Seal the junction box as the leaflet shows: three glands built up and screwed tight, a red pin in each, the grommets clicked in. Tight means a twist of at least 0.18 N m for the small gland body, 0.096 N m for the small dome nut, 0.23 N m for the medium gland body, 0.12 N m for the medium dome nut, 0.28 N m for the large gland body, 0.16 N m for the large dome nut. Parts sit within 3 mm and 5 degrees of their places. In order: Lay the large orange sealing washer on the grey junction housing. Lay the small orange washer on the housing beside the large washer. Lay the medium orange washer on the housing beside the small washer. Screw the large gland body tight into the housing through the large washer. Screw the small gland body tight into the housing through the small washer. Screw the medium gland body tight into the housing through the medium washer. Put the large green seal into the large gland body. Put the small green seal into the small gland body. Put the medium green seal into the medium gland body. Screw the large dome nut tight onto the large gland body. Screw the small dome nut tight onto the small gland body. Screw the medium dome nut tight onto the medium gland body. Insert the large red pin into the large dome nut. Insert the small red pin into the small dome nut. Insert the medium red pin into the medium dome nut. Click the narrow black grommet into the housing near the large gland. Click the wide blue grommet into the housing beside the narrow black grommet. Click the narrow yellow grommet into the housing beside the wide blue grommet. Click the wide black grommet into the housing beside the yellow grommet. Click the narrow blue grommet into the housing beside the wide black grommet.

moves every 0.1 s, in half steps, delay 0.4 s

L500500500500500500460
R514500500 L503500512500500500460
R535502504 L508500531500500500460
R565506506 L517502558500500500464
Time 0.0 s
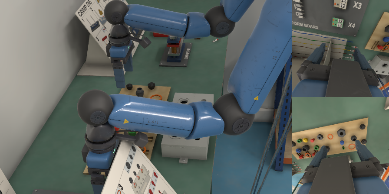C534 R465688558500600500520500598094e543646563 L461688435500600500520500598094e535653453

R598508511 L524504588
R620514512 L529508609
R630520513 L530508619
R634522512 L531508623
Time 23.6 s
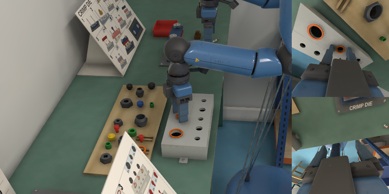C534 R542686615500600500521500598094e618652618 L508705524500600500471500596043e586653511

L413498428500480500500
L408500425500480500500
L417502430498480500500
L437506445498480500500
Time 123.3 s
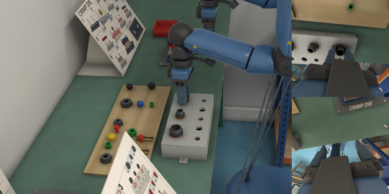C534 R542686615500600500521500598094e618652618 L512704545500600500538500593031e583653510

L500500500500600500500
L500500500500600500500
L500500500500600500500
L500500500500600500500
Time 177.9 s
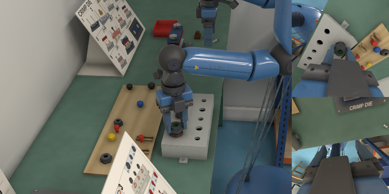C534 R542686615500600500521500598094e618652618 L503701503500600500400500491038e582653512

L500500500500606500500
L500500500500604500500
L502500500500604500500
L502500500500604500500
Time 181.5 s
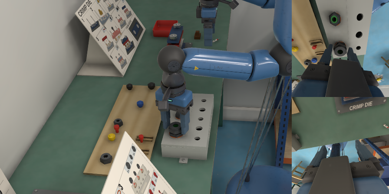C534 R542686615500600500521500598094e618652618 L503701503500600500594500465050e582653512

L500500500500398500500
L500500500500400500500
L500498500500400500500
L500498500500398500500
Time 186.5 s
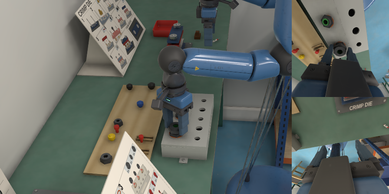C534 R542686615500600500521500598094e618652618 L503701503500600500571500430046e582653512

L468492520500466500500
L459500525500450500500
L451504530500432500500
L448506535500416500500
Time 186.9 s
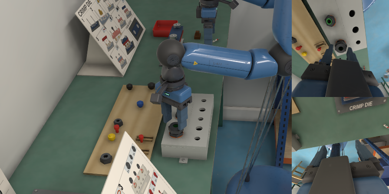C534 R542686615500600500521500598094e618652618 L502695504500600500575500433046e579653512

L446506537500406500500
L446506537500402500500
L446506535502400500500
L446508535502400502500
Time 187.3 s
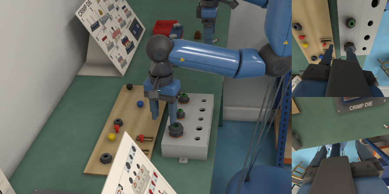C534 R542686615500600500521500598094e618652618 L492696510500600500596500472046e569652512

L446508537500400502500
L446508537500400500500
L444508535500398500500
L446508535500398500500
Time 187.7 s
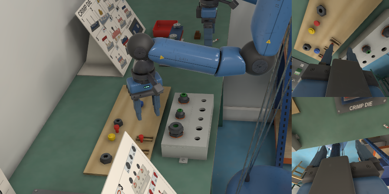C534 R542686615500600500521500598094e618652618 L480697518500600500589500546046e557650513

L452510532500400502500
L459512527500402502500
L470514520500406502500
L478514515500412502500
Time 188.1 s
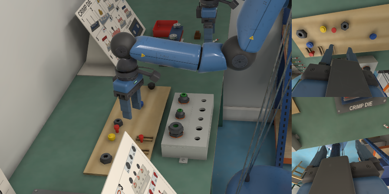C534 R542686615500600500521500598094e618652618 L467699527500600500531500595046e545646517

L485514510502426500500
L493514505502442500500
L496510502500460502500
L498508502500478502500
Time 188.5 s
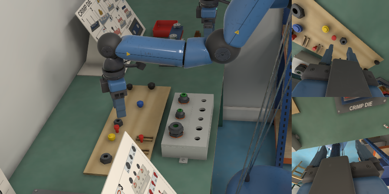C534 R541686616500600500521500598094e618652618 L459703532500600499459501591046e537642519

L500510500500490500500
L502508500
hold
L500500500
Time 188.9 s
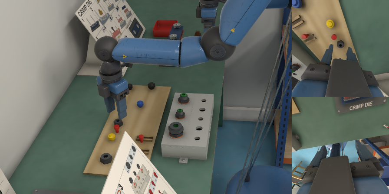C534 R541686615500600500521500598094e618652618 L457705533500600500427500568046e536642519

hold
hold
L500514500
L500528500
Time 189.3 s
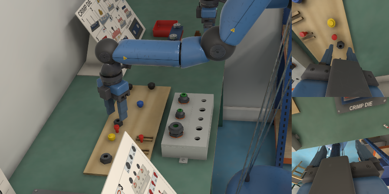C534 R542686615500600500521500598094e618652618 L457707533500600500425500566046e536642519

L502532500
L500528500
L500522500
L500512500
L500504500
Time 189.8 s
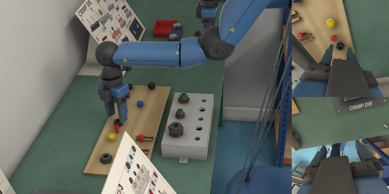C534 R542686615500600500521500598094e618652618 L457711533500600500425500566046e535641520

hold
hold
L500500500500502500460
L500500500500502500460
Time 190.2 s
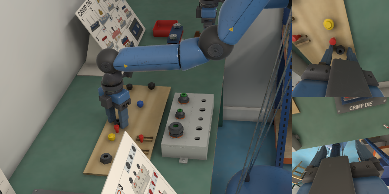C534 R542686615500600500521500598094e618652618 L457715533500600500425500566046e535641520

L500500500500500500460
hold
L502500500500500500461
hold
L500498500
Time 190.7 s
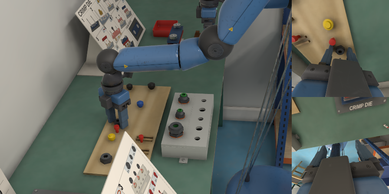C534 R542686615500600500521500598094e618652618 L457715533500600500426500567039e535641520

hold
hold
hold
hold
hold
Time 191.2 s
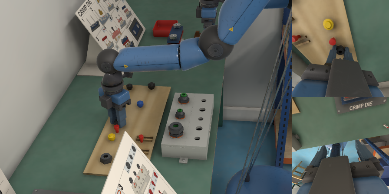C534 R542686615500600500521500598094e618652618 L457715533500600500426500567026e535641520

L500488500
L500474500500498500500
L502458500500490502500
L508446499502478502500
L534442494504454503500
L565444488505432505500
L591460483507418505500
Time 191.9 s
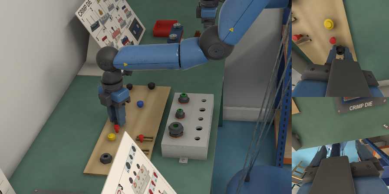C534 R541686615500600500521500598094e618652618 L457711533500600500425500566026e536642519

L604478479511410505500
L610488479513406505500
L610490479513406505500
L606492479515406504500
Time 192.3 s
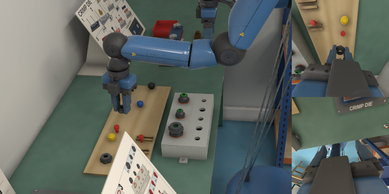C534 R541686616500600500521500598094e618652618 L467699532495600502405494530026e552649516

L599494482516408502500
L577498487518416502500
L553502490516428502500
L534506494512450501500
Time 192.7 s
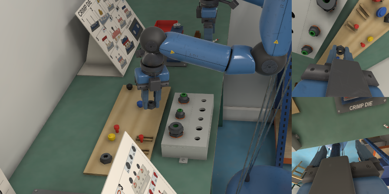C534 R542686615500600500521500598094e618652618 L491696527487599506409491460026e580653512

L520508498506472499500
L508508499502486500500
L502508500
hold
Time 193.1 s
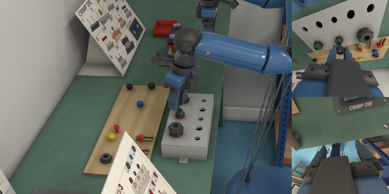C534 R542686615500600500521500598094e618652618 L507695524481598509448498415026e597651510

hold
hold
L500502500
L500506498
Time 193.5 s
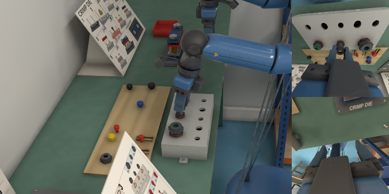C534 R541686615500600500521500598094e618652618 L508697524480598509456499410026e599651510

L500508498
L500508500
L498506502
L498504502
L496502500500500498500
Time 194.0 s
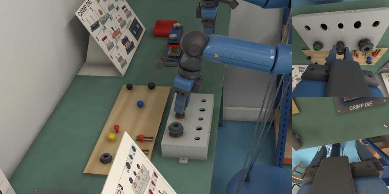C534 R542686615500600500521500598094e618652618 L508698524480598509456499410026e599651510

L496500500500500496500
L498498502497500492500
L498500500492500485500
L498500500490500481500
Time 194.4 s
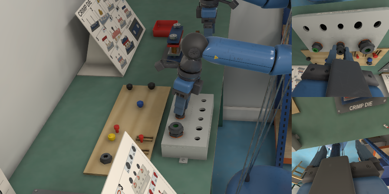C534 R542686615500600500521500598094e618652618 L508699524480598509456500410026e598651510

L498500500489500479500
L500502500492500483500
L500502500495500491500
L500504500498500496500
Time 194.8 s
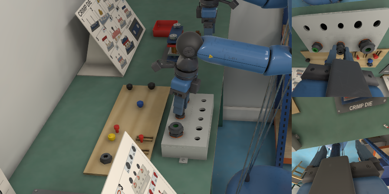C534 R542686615500600500521500598094e618652618 L507699524489599505456500410026e591652510

L500504498
hold
hold
hold
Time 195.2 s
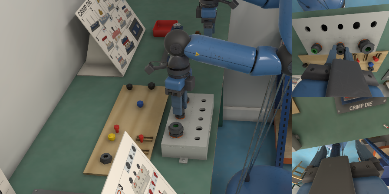C534 R541686616500600500521500598094e618652618 L507700524500600500455500410026e586653511

L500502500500522500500
L500502500500548500500
L500502500500576500500
L500502498500598500500
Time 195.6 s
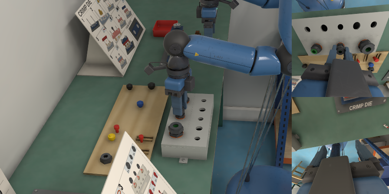C534 R542686616500600500521500598094e618652618 L508700524500600500455500410026e585653511

L500502498500606500500
L500502498500608500500
L500502498500608500500
L500502498500608500500
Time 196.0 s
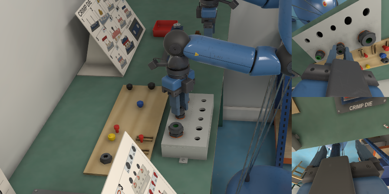C534 R542686616500600500521500598094e618652618 L507700524500600500415500447027e586653511

L500502500500608500500
L500502500500608500500
L500502500500608500500
L500502500500608500500
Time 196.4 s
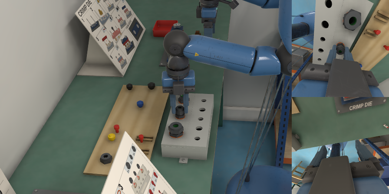C534 R542686616500600500521500598094e618652618 L508700524500600500404500527027e586653511

L500502500500608500500
L500502500500608500500
L500502500500606500500
L500502500500606500500
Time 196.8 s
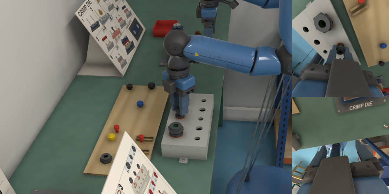C534 R542686615500600500521500598094e618652618 L508700524500600500455500589026e586653511

L500500500500608500500
L500500500498608500500
L500500500498608500500
L500500500500608500500
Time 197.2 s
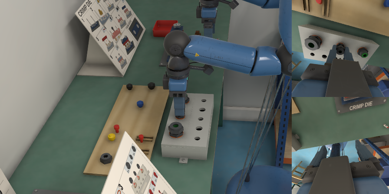C534 R542686615500600500521500598094e618652618 L508700524499600501535500594027e586653511

L500500500500608500500
L500500500498606500500
L500500500498606500500
L500500500500608500500
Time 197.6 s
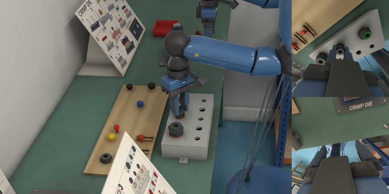C534 R542686615500600500521500598094e618652618 L508700524500600501593500537026e586653511

L500500500502608500500
L502500500502608500500
L502500500502606500500
L502500500502604498500
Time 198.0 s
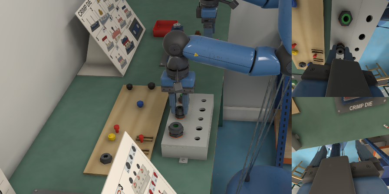C534 R542686615500600500521500598094e618652618 L507700524500600499590500456027e585653511

L502500500500584498500
L502500500498558500500
L502500500500530500500
hold
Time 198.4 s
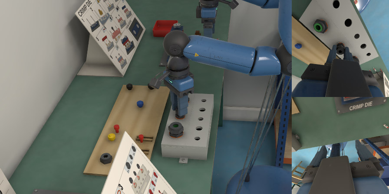C534 R541686616500600500521500598094e618652618 L507700524500600501530501404027e586653511

L502500498498502498500
hold
hold
L502500498500498500514
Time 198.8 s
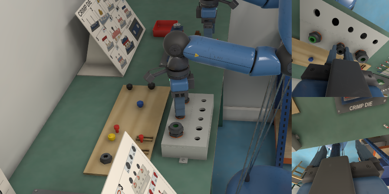C534 R541686615500600500521500598094e618652618 L507700524500600501502501400027e586653511

L502500500500498500510
hold
L500500498500496500500
L500500500500478500500
L500498500500454500500
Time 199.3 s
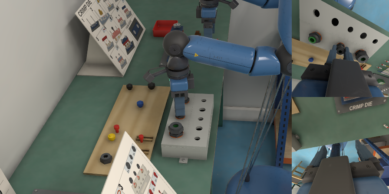C534 R541686616500600500521500598094e618652618 L507700524500600500502500400032e586653511

L500498500500424500500
L500500500500398500500
L500500500500388500500
L500498500500386500500
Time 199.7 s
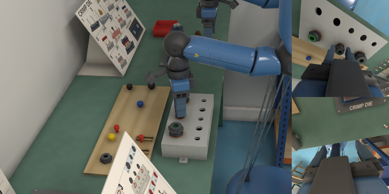C534 R542686615500600500521500598094e618652618 L508700524500600500520500402037e586653511

L500498500500386500500
L500500500500386498500
L500500502500386498500
L500500502500386500500
